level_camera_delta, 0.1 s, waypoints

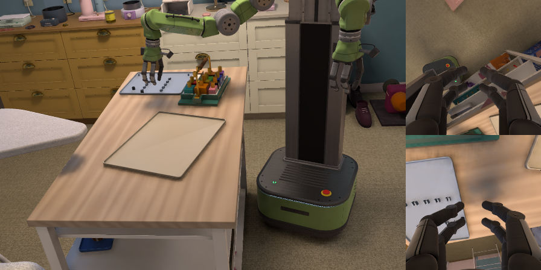R -280 677 1708, -15 99 0, -31 -5 -95, 32, tips 18 -24 146, 18 24 147, -18 24 146, -18 -24 146. L 389 562 1217, -1 100 0, -72 -1 -69, 22, tips 18 19 146, 18 -19 146, -18 -19 146, -18 19 147. Base. Camera 768, -5 49 87, 100 9 0

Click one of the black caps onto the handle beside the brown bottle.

R473507524500501501501t500500500i500500500m500500500r500500500 L500500500500500500499t500500500i500500500m500500500r500499500 B500500500
